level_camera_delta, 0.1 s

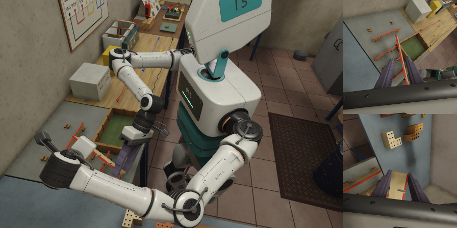R -113 689 422, -36 78 -51, -45 -62 -64, 46. L -228 603 428, -14 71 69, 57 -51 65, 34. Base. Camera 1733, 6 69 72, 100 -9 0

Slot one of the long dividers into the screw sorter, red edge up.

R501500500500500500490 L495531527493502482500 B500500500
